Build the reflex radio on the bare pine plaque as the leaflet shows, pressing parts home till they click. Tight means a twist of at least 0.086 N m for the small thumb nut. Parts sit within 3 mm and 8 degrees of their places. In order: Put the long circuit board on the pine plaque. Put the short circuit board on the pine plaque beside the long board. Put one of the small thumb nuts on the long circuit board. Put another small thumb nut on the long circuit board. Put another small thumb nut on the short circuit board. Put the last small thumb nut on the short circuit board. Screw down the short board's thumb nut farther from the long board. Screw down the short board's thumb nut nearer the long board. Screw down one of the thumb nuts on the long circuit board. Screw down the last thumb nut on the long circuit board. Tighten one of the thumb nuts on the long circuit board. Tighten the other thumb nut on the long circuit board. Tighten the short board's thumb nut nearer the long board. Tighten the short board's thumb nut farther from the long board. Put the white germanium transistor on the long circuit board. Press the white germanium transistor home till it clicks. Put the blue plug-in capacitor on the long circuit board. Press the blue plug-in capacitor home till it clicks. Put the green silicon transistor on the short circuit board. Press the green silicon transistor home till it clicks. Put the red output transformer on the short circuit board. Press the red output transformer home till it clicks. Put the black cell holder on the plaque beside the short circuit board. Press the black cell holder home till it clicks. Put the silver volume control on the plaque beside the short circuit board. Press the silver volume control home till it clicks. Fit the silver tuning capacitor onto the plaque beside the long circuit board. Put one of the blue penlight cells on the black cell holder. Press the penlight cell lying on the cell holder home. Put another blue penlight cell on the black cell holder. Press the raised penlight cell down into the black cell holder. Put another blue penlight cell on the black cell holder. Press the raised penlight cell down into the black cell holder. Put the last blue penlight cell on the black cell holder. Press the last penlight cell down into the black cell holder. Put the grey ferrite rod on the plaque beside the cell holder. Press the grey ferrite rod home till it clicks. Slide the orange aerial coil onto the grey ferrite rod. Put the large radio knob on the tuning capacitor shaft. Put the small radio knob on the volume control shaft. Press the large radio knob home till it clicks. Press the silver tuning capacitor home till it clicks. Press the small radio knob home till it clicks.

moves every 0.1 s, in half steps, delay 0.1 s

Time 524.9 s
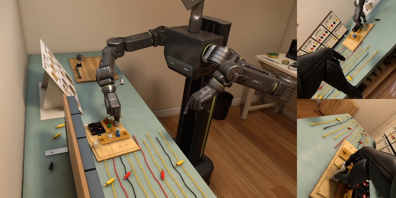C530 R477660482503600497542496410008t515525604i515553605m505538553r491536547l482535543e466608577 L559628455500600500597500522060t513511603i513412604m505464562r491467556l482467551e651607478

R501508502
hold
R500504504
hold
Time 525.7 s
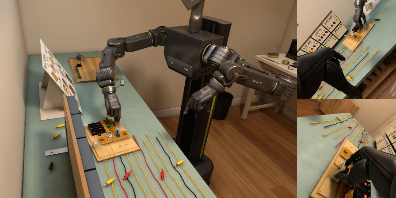C530 R477661482502600497542497410008t515525604i515554605m505538553r491536547l482535543e466608577 L559628455500600500597500523060t513511603i513412604m505464562r491467556l482467551e651607478

R497484504496494497500
R498478505493490495500
R498484505
R500496504496494497500
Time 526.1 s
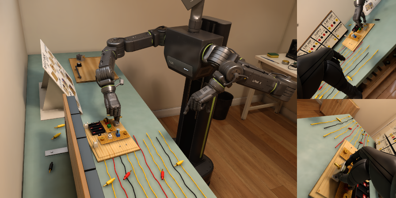C530 R476659482503600496544495411008t515525604i515554605m505538553r491536547l482535543e466608577 L559628455500600500597500522060t513511603i513412604m505464562r491467556l482467551e651607478

hold
hold
hold
hold
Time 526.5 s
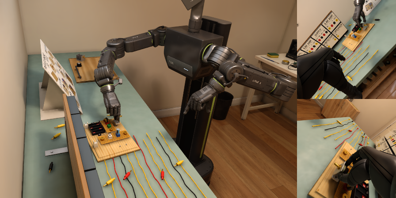C530 R476659482505600495547494412008t515525604i515554605m505538553r491536547l482535543e466609578 L559628455500600500597500522060t513511603i513412604m505464562r491467556l482467551e651607478

hold
R502502504501500502500
R502504504502498504500
R502508504
R502508504
R502508504
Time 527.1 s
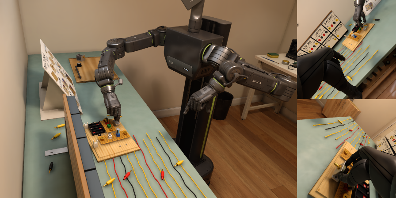C530 R476660482503600496547495412008t515525604i515554605m505538553r491536547l482535543e466610577 L559628455500600500597500522060t513511603i513412604m505464562r491467556l482467551e651607478

R501508502
hold
hold
hold
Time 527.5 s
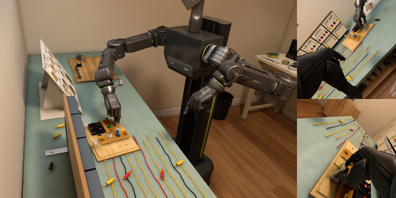C530 R477661482503600496548495412008t515525604i515554605m505538553r491536547l482535543e466610577 L559628455500600500597500522060t513511603i513412604m505464562r491467556l482467551e651607478

hold
R499498503
R500492504
R500484504498500501500
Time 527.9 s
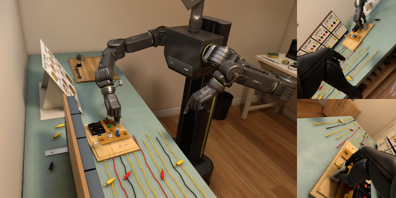C530 R477661482503600496548495412008t515525604i515553605m505538553r491536547l482535543e466610577 L559628455500600500597500522060t513511603i513412604m505464562r491467556l482467551e651607478

R500478504497500499500
R500484504
R500496504
R501504502
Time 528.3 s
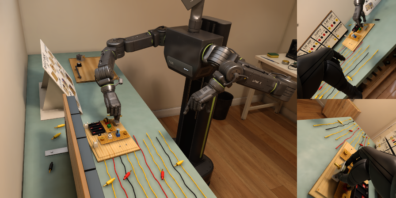C530 R476658483503600495548494412008t515525604i515554605m505538553r491536547l482535543e466609578 L559628455500600500597500522060t513511603i513412604m505464562r491467556l482467551e651607478

hold
hold
hold
hold
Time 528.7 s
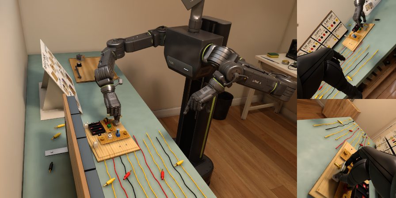C530 R476659482504600495548494412008t515525604i515554605m505538553r491536547l482535543e466610578 L559628455500600500597500522060t513511603i513412604m505464562r491467556l482467551e651607478

hold
R500500504498502501500
R499502503t502521493
R501504502
R501506502
R502508504
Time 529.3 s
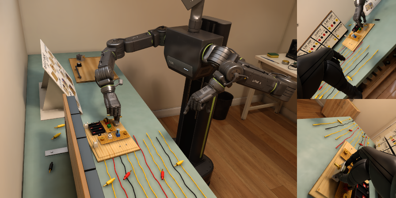C530 R476660482503600494547494412008t515525604i515553605m505538553r491536547l482535543e466610578 L559628455500600500597500522060t513511603i513412604m505464562r491467556l482467551e651607478

R502508504
hold
hold
R499502503
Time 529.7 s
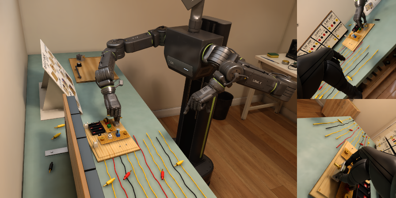C530 R477661482503600494547494412008t515525604i515553605m505538553r491536547l482535543e466611578 L559628455500600500597500523060t513511603i513412604m505464562r491467556l482467551e651607478

hold
hold
hold
hold
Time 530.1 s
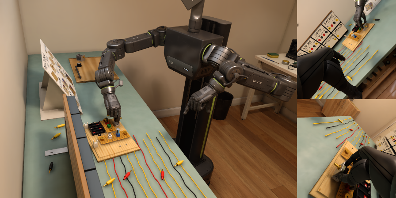C530 R476661482503600494547494412008t515525605i515553605m505538553r491536547l482535543e466611578 L559628455500600500597500523060t513511603i513412604m505464562r491467556l482467551e651607478

Rt501517494i501483494
Rt500507498i500493498
Rt500499500i500501500
Ri501501500
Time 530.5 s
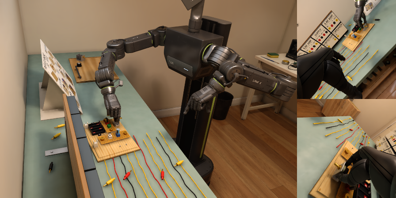C530 R476661482503600494547494412010t514524605i514555605m505538553r491536547l482535543e466611578 L559628455500600500597500522060t513511603i513412604m505464562r491467556l482467551e651607478

Rt500498500i501501500
Rt500498500i500501500
Rt500496500i500503500
Ri500503500
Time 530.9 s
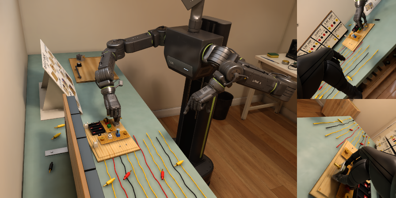C530 R476661482503600494547494412013t514522605i515557605m505538553r491536547l482535543e466611578 L559628455500600500597500522060t513511603i513412604m505464562r491467556l482467551e651607478

hold
hold
Rt499498500i499500500m500499504r500500501l500499503
R501486502t499499500m500500505r500498505e499486498
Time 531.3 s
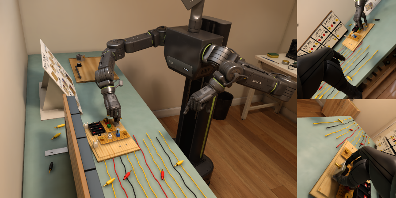C530 R476661482503600494547494412017t514519605i515559605m505538553r491536547l482535543e466611578 L559628455500600500597500522060t513511603i513412604m505464562r491467556l482467551e651607478

R502474504501500502500i498500500m500500505r500499504l501498505
R504466503506500504500t499500500m500500505l500499503
R507468501512500505500m500499504r500500502l500500502
R507478501512500505500m500499504l500500501
